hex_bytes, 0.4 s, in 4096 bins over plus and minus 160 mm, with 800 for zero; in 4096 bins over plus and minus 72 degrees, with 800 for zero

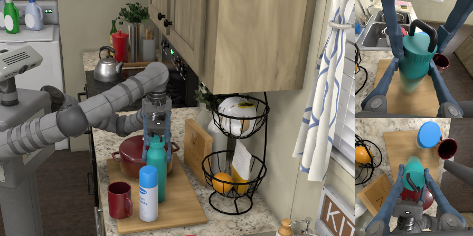R -56 751 1431, 0 100 0, -94 0 -34, 58. L -55 824 1426, 1 46 -89, -100 0 -1, 74. Camera 1033, 1 42 91, 100 -3 0

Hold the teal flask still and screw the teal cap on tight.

7FD7FF7D68037FD7FF9CF8008008008008008007BC
